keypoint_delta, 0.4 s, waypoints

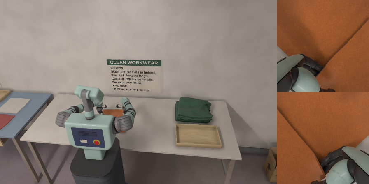R -221 1411 1626, -3 60 -80, 2 80 60, 28, tips 12 19 105, 18 59 105, 3 59 105. L -462 1413 1644, -9 60 -79, -7 -80 -60, 28, tips 13 -19 104, 18 -60 105, 3 -59 105. Base. Camera 1449, -3 55 83, 100 6 0

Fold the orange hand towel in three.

R500500500500504503500496497t500500500i500500500m500499500 L501499501501503502500496497t500499500i500501500m500500500 B500500500
